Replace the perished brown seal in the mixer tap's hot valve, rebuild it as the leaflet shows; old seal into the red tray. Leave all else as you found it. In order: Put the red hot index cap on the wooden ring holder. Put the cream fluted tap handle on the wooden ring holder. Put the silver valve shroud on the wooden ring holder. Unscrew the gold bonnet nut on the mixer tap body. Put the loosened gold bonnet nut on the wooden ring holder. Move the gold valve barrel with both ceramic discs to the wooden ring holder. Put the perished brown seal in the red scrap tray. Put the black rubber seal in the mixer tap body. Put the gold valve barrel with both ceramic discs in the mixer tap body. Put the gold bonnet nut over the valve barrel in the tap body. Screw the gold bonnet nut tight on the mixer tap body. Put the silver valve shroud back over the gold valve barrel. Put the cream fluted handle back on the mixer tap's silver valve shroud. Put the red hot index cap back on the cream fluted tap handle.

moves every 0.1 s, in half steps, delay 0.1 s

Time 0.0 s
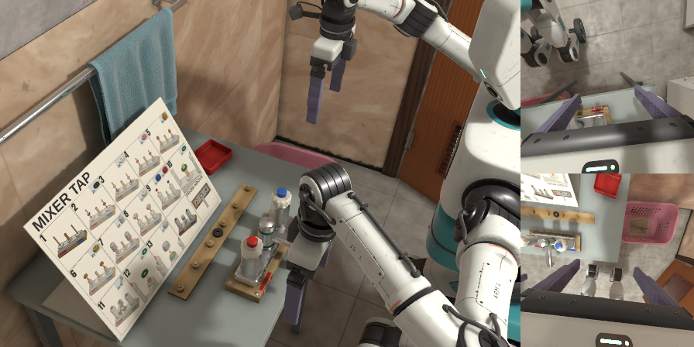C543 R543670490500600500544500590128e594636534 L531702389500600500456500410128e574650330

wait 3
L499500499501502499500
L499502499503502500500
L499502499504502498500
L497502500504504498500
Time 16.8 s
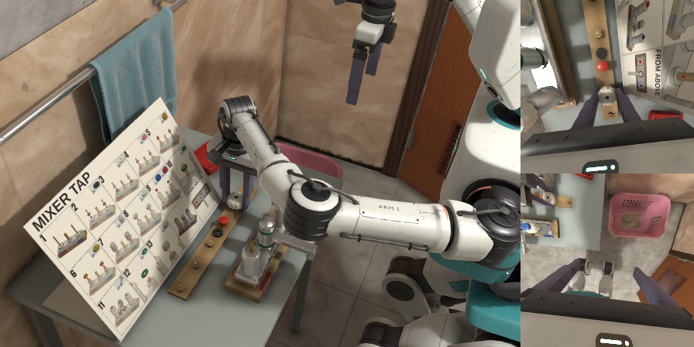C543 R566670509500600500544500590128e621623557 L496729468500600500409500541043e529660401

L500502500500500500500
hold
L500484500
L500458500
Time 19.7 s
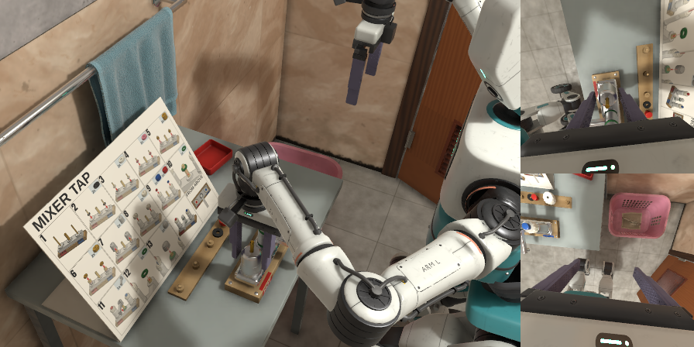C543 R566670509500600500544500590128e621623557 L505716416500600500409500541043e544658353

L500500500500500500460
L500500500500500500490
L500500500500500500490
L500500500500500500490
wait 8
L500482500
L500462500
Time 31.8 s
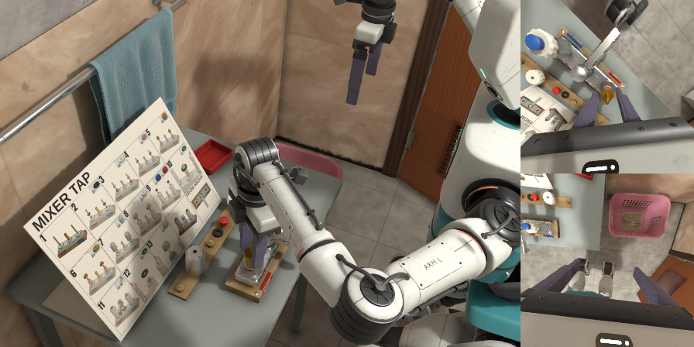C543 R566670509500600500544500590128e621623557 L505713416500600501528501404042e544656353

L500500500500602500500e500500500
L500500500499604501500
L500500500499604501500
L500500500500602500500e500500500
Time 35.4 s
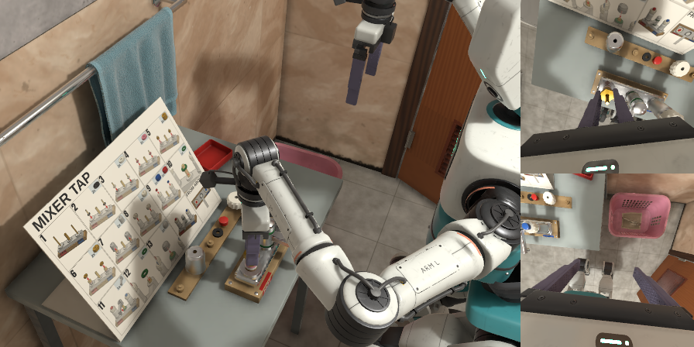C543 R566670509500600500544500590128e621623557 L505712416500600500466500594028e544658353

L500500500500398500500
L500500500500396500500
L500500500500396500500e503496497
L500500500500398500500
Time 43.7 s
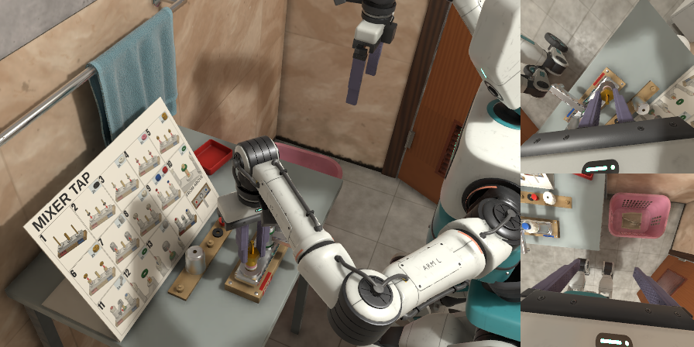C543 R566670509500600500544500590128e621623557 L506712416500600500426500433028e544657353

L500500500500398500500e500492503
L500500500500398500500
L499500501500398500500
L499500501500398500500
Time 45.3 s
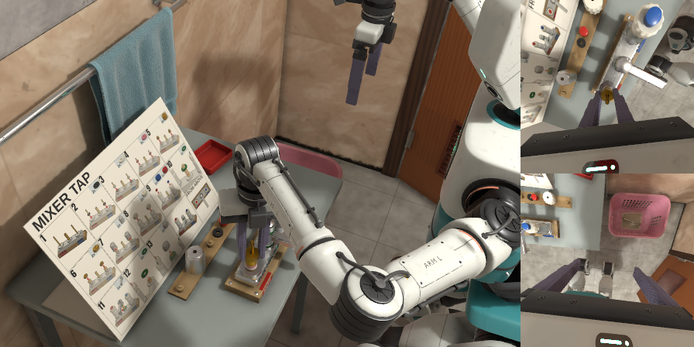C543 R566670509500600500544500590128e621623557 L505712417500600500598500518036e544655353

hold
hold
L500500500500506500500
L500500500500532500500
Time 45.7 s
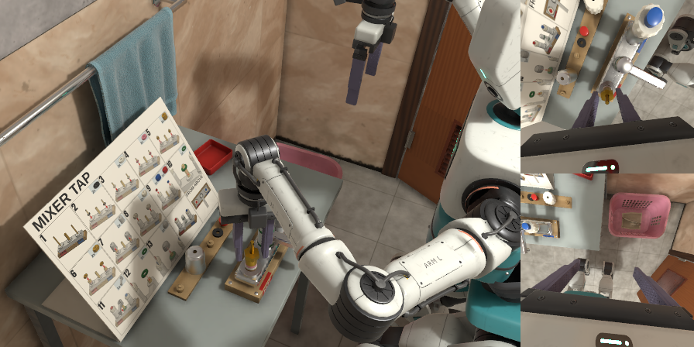C543 R566670509500600500544500590128e621623557 L505712417500600500599500517042e544655353

L500500500500562500500e501498499
L500500500500584500500
L500500500500598500500
L500500500500606500500
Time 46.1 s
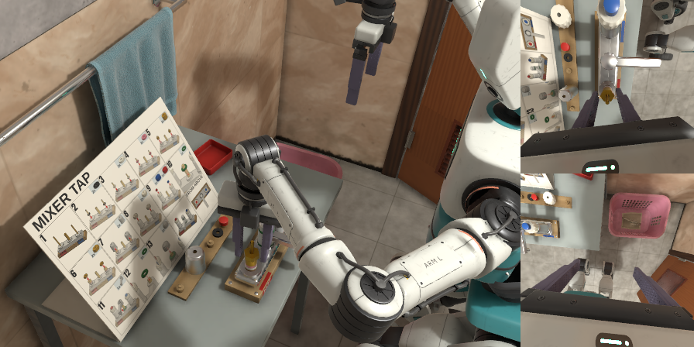C543 R566670509500600500544500590128e621623557 L505712417500600500591500459042e544655353

L500500500500606500500e501498499
L500500500500606500500
L500500500500606500500
L499500499500606500500
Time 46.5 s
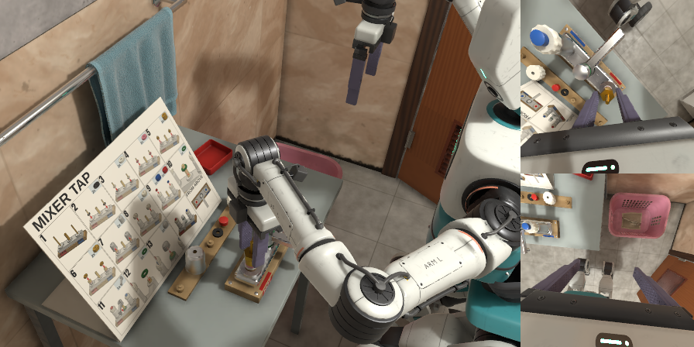C543 R566670509500600500544500590128e621623557 L505712417500600501533501406042e544656353

L500500500500606500500
L500500500500606500500e500500500
L501500499497606500500
L500500500499606501500
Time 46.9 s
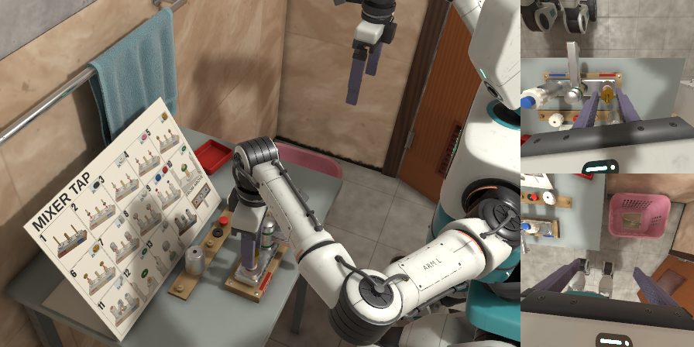C543 R566670509500600500544500590128e621623557 L505712416500600500455500411042e544656353

L500500500500606500500e500500500
L500500500500606500500
L500498500500606500500
L500500500500606500500
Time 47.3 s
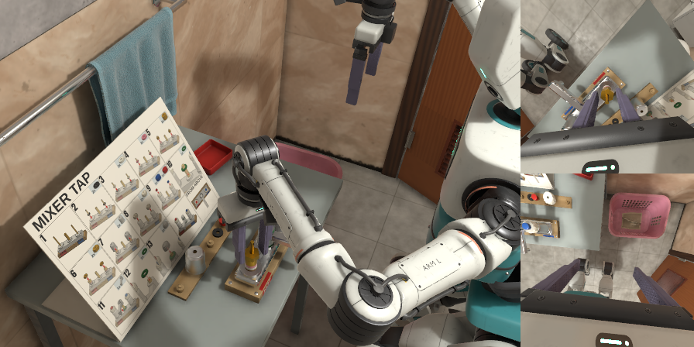C543 R566670509500600500544500590128e621623557 L505712416500600500402500481042e544657353

L499500501500606500500e501498499
L500500500499606501500
L500500500499604501500
L500500500500592500500
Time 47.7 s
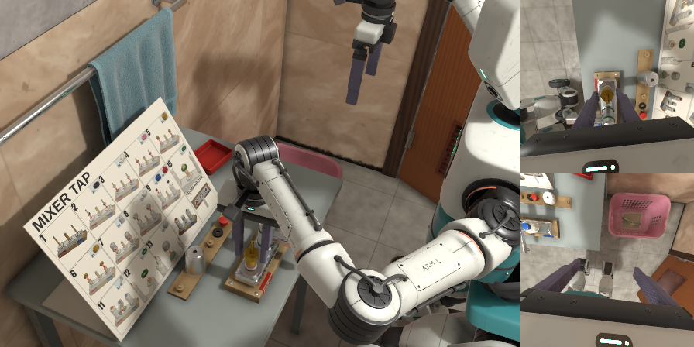C543 R566670509500600500544500590128e621623557 L505712416500600500413500549042e544657353

L500500500500574500500
L500500500500544500500
hold
hold
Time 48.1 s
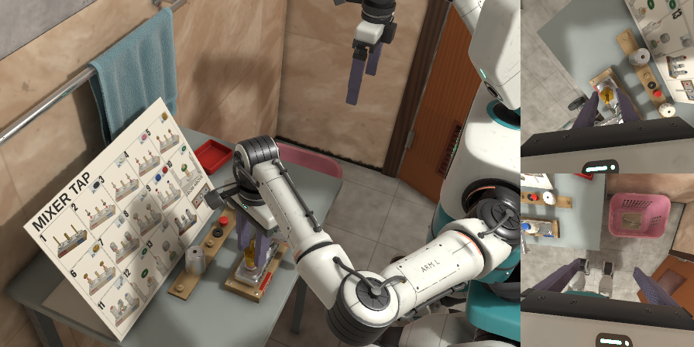C543 R566670509500600500544500590128e621623557 L505712416500600500435500576042e543658353

L500500500500500500460
L500500500500500500460
L500500500500500500460
hold
L500500500500500500472
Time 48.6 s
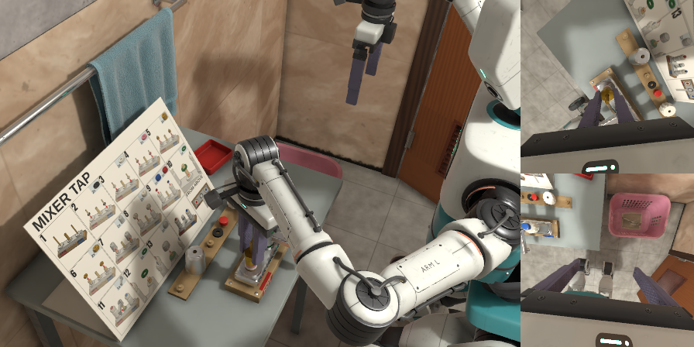C543 R566670509500600500544500590128e621623557 L505712416500600500435500576028e543658353

hold
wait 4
L500500500500468500500e503494497
L500500500500434500500
L500500500500414500500
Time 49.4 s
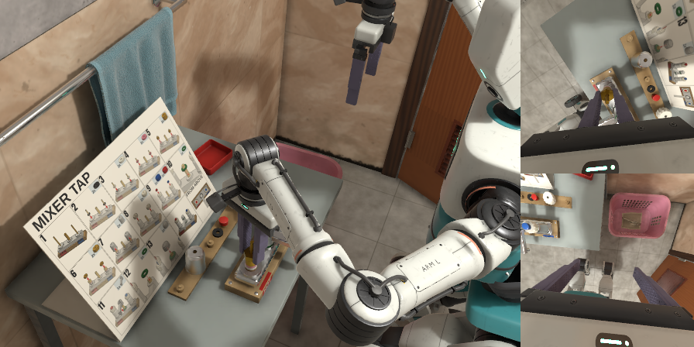C543 R566670509500600500544500590128e621623557 L505712416500600500419500559028e544657353

L500500500500402500500
L500500500500396500500e503496497
L500500500500394500500
L500500500500394500500
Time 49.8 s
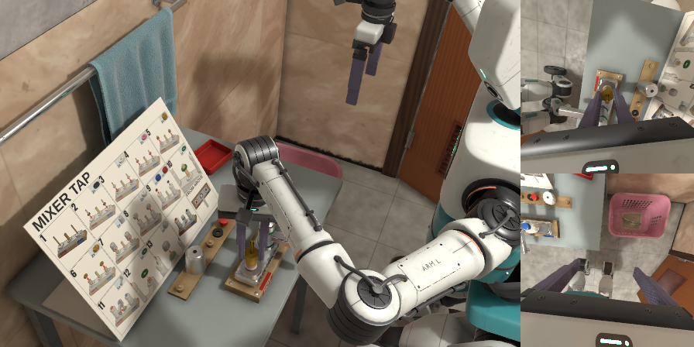C543 R566670509500600500544500590128e621623557 L505712416500600500401500486028e544657353

L500500500500394500500e503496497
L500500500500394500500
L500498500500394500500
L500498500500396500500
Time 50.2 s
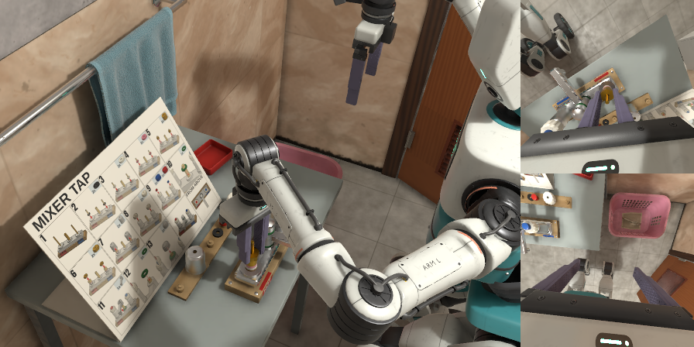C543 R566670509500600500544500590128e621623557 L505712416500600500450500413028e544656353

L500498500500396500500e503494497
L500498500500394500500
L500498500500396500500
L500498500500408500500
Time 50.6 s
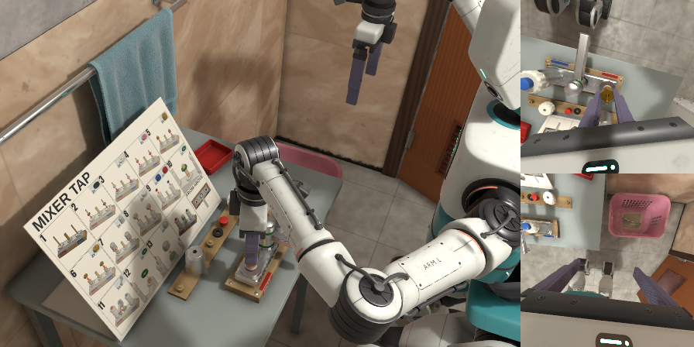C543 R566670509500600500544500590128e621623557 L505712416500600500525500403028e544656353

L500498500500418500500e500490503
L500496500500418500500
L500496500500418500500
L500494500500448500500
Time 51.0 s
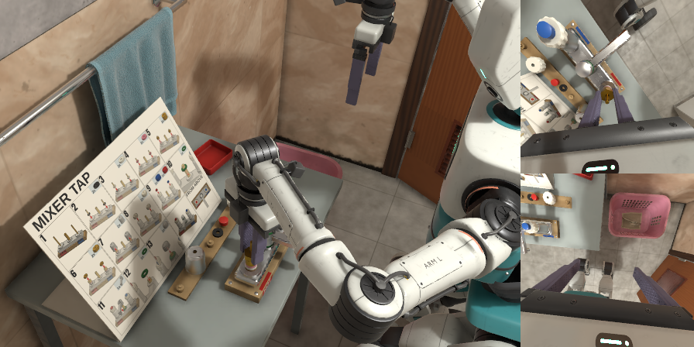C543 R566670509500600500544500590128e621623557 L505711416500600500575500434028e544655353

L500494500500482500500
hold
hold
L500484500
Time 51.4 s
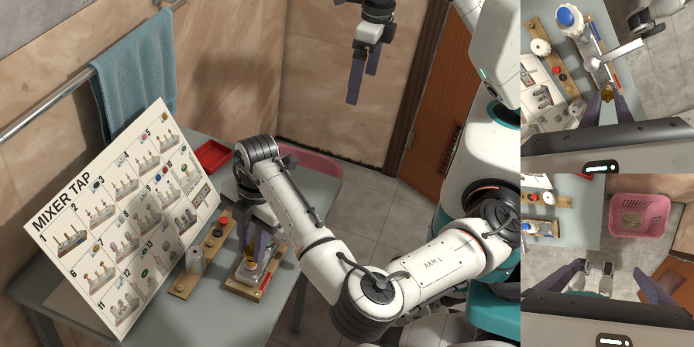C543 R566670509500600500544500590128e621623557 L505711416500600500577500436028e544655353

L500464500
L500442500
L499434501500502500500
L489454512500520500500
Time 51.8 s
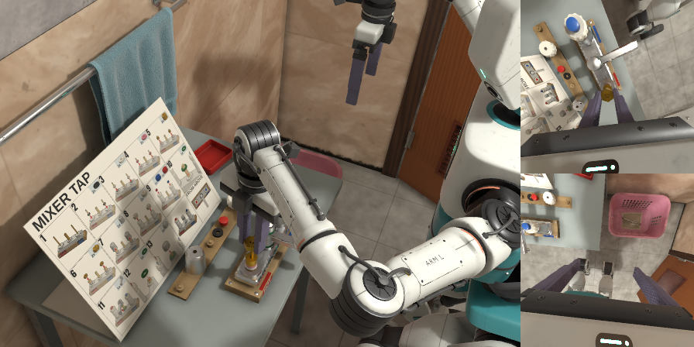C543 R566670509500600500544500590128e621623557 L505698417500600501575501434028e544652354

L478482521499542499500
L471508528497566500500e483494530
L469520531499584501500e484498529
L469526531501592501500e484502529
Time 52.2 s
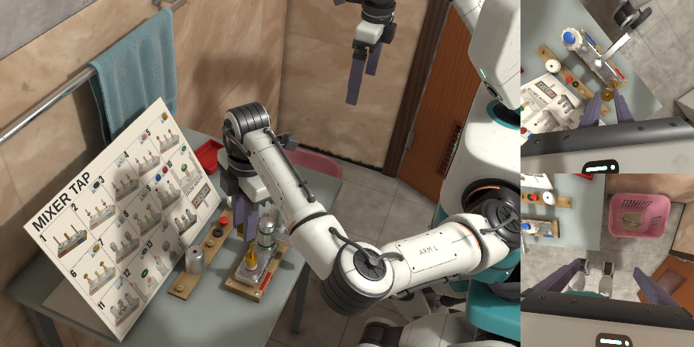C543 R566670509500600500544500590128e621623557 L499700423500600500531500405028e540650361

L468528528500594500500
L470530527500594500500
L473532526501594501500
L473532526501594501500
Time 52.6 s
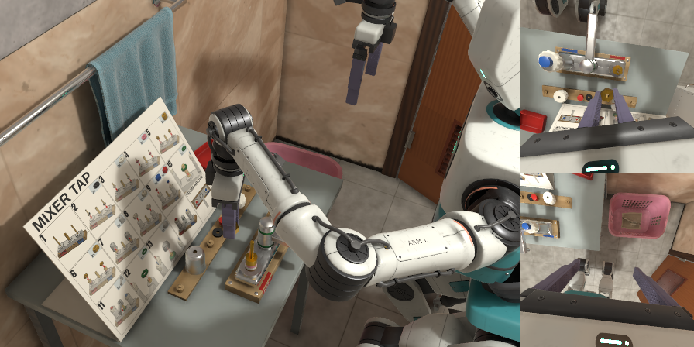C543 R566670509500600500544500590128e621623557 L493706428501600500469500405028e536653368

L473532526501594501500e487508529
L473534526500594503500e488510527
L474536525500594503500e490512526
L475538524500594500500e490514529
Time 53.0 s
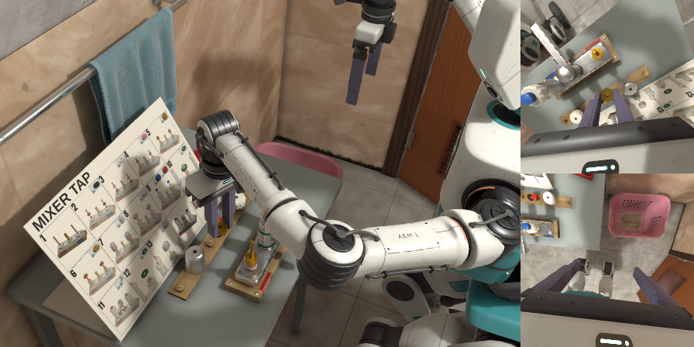C543 R566670509500600500544500590128e621623557 L487714434500600500414500448028e533655375

L478538521500594500500e491518524
L481536518501594501500e492518520
L485534513500590503500e495516514
L490530507500574503500e495510512
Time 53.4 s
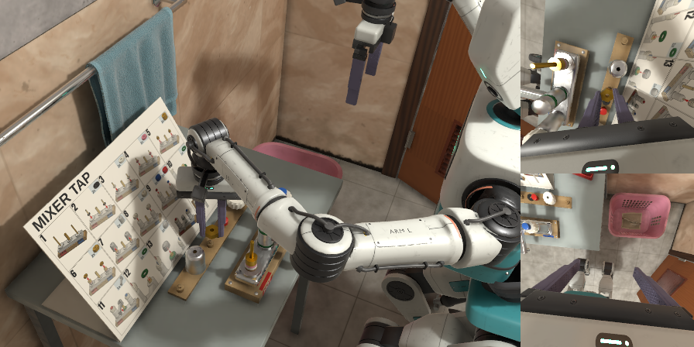C543 R566670509500600500544500590128e621623557 L483722438500600500401500516028e531659380

L495522506500554500500
L499516501500528500500
L500514500
hold
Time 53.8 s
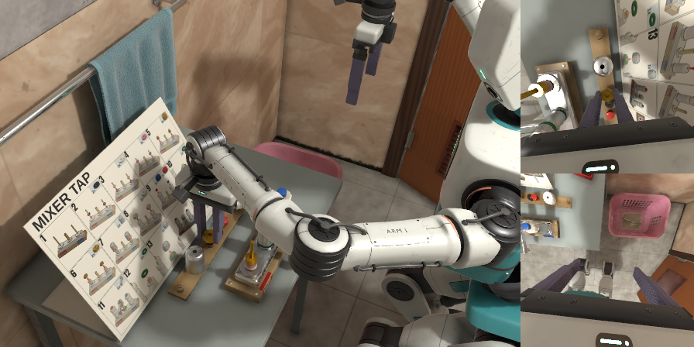C543 R566670509500600500544500590128e621623557 L482727439500600500408500540028e531660381

L500502500500500500500
hold
hold
L500504500
L500508500
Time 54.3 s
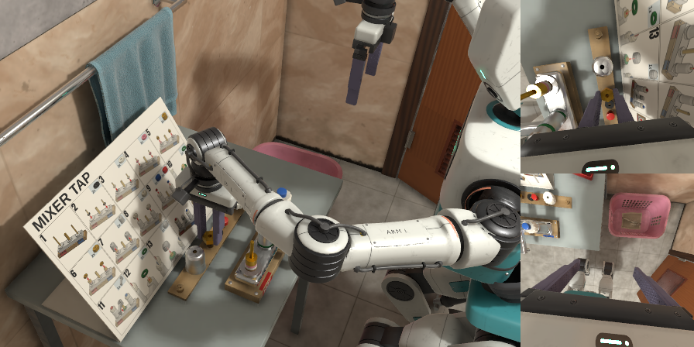C543 R566670509500600500544500590128e621623557 L482727439500600500408500540028e531661381

L500510500
L500508500
L500508500
L500506500
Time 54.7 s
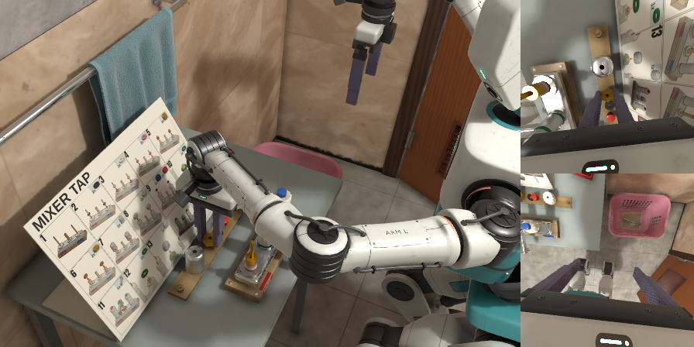C543 R566670509500600500544500590128e621623557 L482729439500600500408500540028e531662381

hold
hold
L500502500500500500514
hold
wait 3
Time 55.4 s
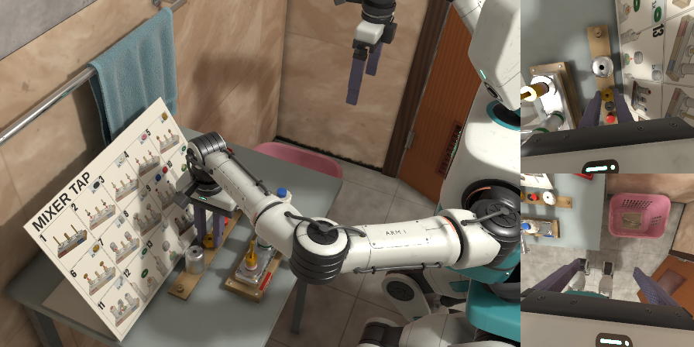C543 R566670509500600500544500590128e621623557 L482730439500600500408500540041e531662381

hold
L500496500
L500480500
L501460499500500500494
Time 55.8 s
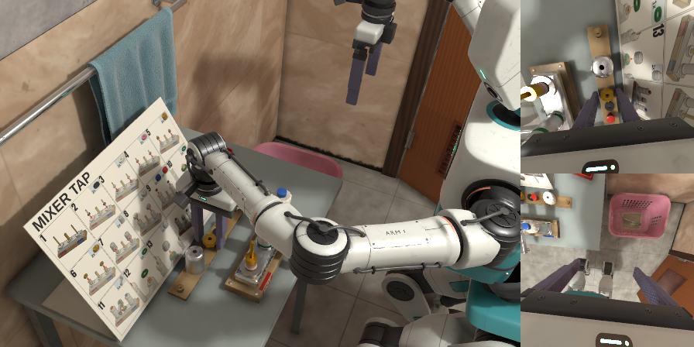C543 R566670509500600500544500590128e621623557 L482728439500600500408500540042e531661381

L505440494
L511424488
L522420479
L534426469e516468463
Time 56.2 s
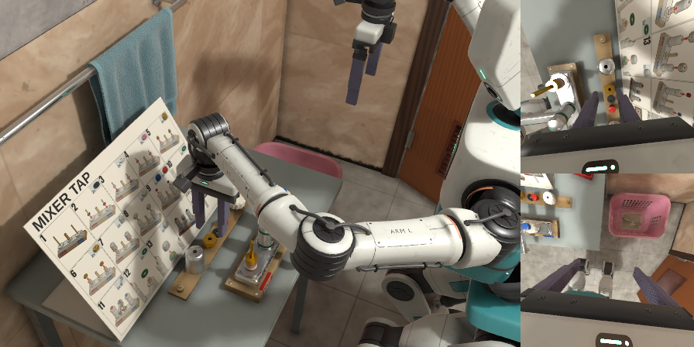C543 R566670509500600500544500590128e621623557 L485713436500600500408500540036e532656378

L542432460
L548440454
L553450449
L556460446
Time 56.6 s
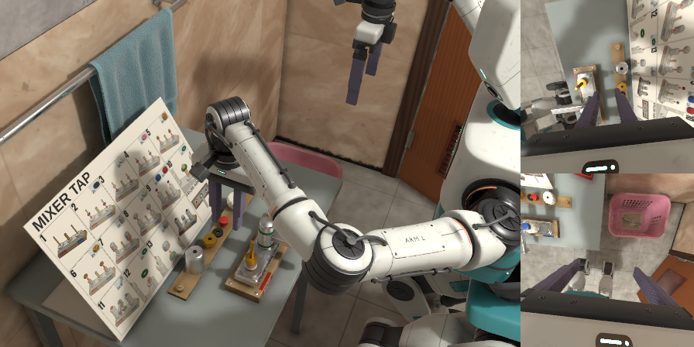C543 R566670509500600500544500590128e621623557 L495699426499600500408499540036e537652366

L556480446
L551508452
L532554472e523520458
L511590491e512526476
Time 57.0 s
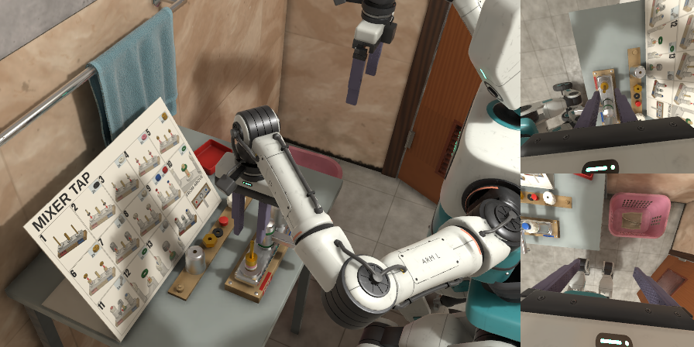C543 R566670509500600500544500590128e621623557 L505704416499600500408499540036e543654354

L501596499e505528486
L500580500
L500550500
L500526500
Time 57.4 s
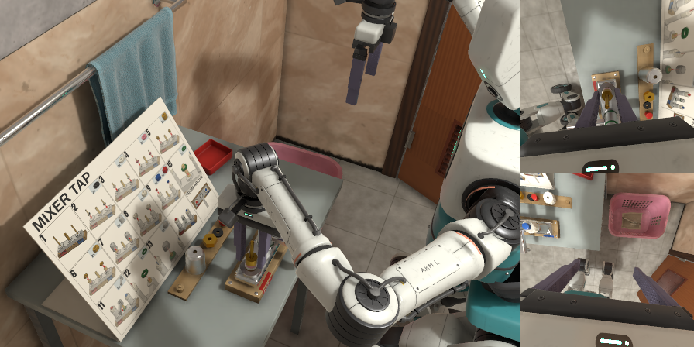C543 R566670509500600500544500590128e621623557 L505719416500600500408500540036e544659353

hold
hold
L500500500501500501464
hold
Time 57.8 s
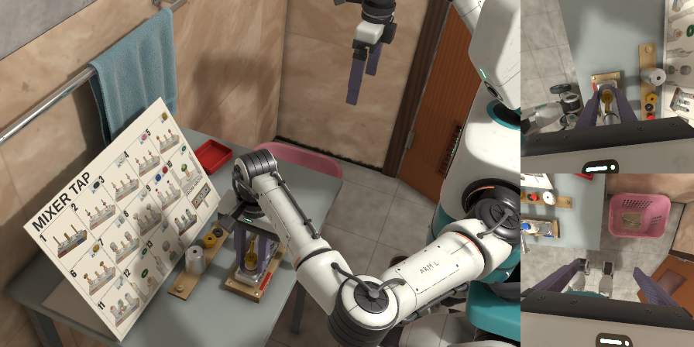C543 R566670509500600500544500590128e621623557 L505720416500600500408500540036e544660352

hold
hold
hold
hold
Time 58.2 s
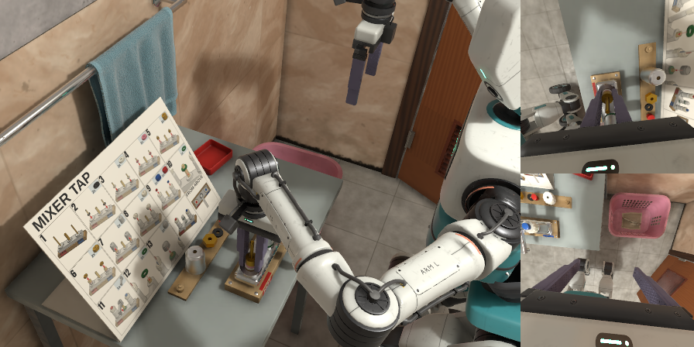C543 R566670509500600500544500590128e621623557 L505720416500600500408499540023e544660352

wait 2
L500484500
L500466500
L500442500
L500426500499500499500
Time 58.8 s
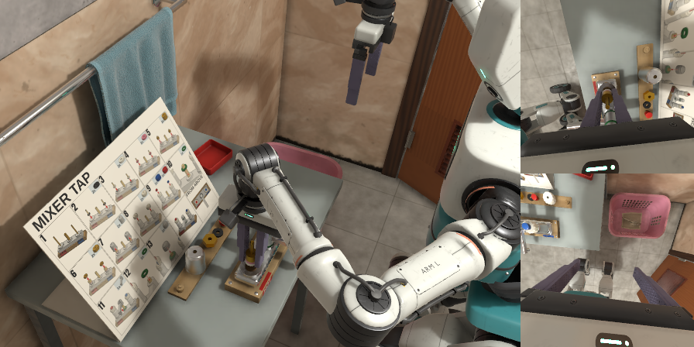C543 R566670509500600500544500590128e621623557 L505713416499600501408499540023e544658352

L500418500
L494426500
L466460493e492482517
L434498485e489490520
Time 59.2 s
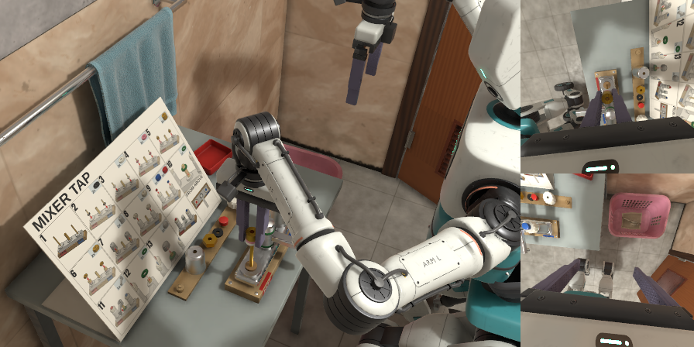C543 R567670509500600500544500590128e621623557 L502698416500600500408500540023e542653356

L419530482
L416546482
L419556482
L423560483
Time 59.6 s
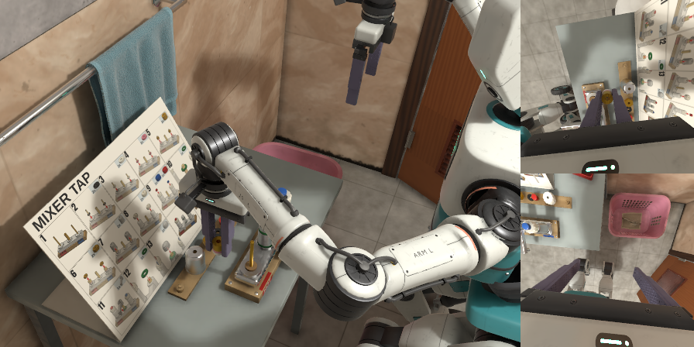C543 R566670509500600500544500590128e621623557 L483709411501600500408501540023e538655362

L426566483
L432570485
L447566489
L467556494
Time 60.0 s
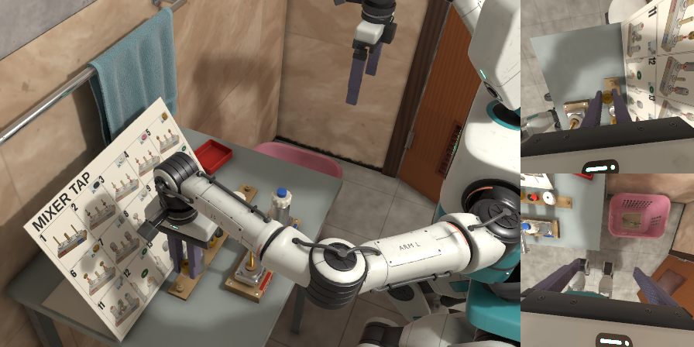C543 R566670509500600500544500590128e621623557 L470723409501600500408501540023e534660370

L484538496e500506503
L496520499e503498497
L500506500e501500499
Le501502499
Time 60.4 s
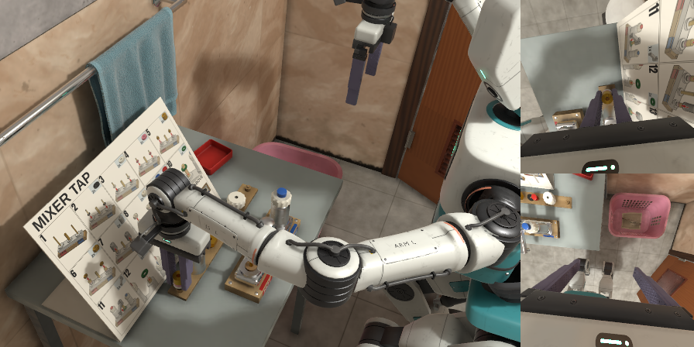C543 R566670509500600500544500590128e621623557 L469727408500600500408500540023e534661370

L500500500
hold
hold
L500504500
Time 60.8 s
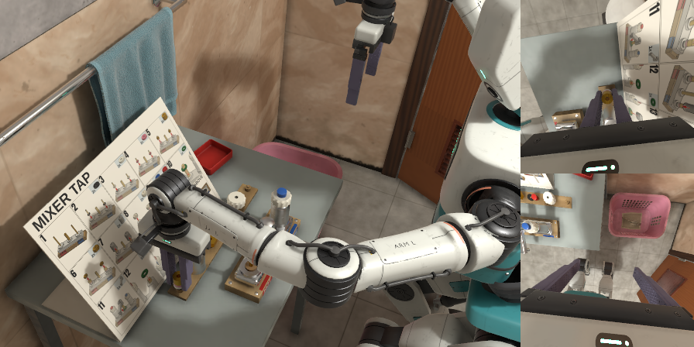C543 R566670509500600500544500590128e621623557 L469727408500600500408500540023e534661370

L500510500
L500510500
L500508500
L500506500
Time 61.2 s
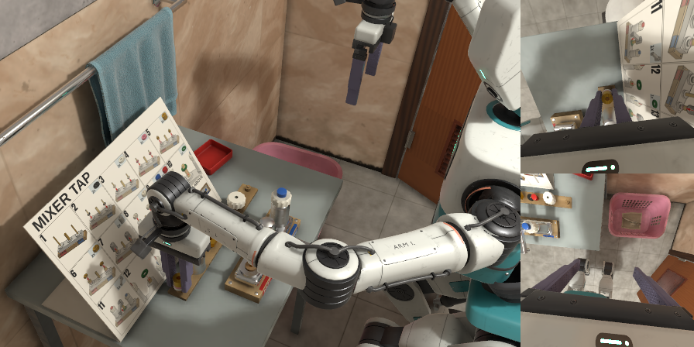C543 R566670509500600500544500590128e621623557 L469729408500600500408500540023e534662370

L500506500
L500504500
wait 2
L500502500500500500514
L500502500500500500512
hold
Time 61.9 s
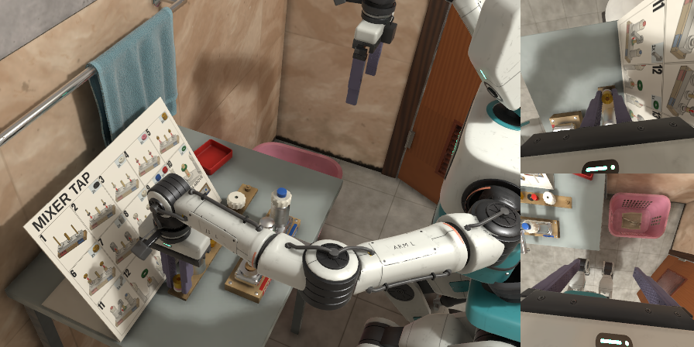C543 R566670509500600500544500590128e621623557 L469730408500600500408500540023e534663370

hold
hold
hold
L500494500
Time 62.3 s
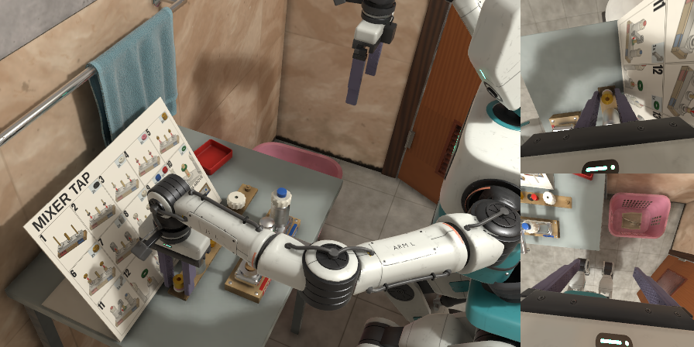C543 R566670509500600500544500590128e621623557 L469730408500600500408500540035e534663370

L500484500
L500470500
L500456500
L513440504
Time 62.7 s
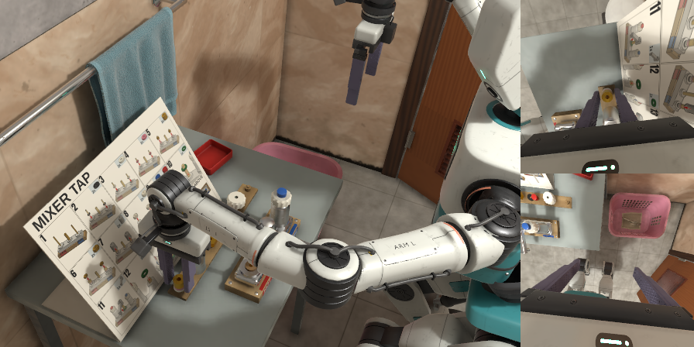C543 R566670509500600500544500590128e621623557 L469725408500600500408500540035e534661371

L537424507
L560420512
L576428516
L588436520e523480461
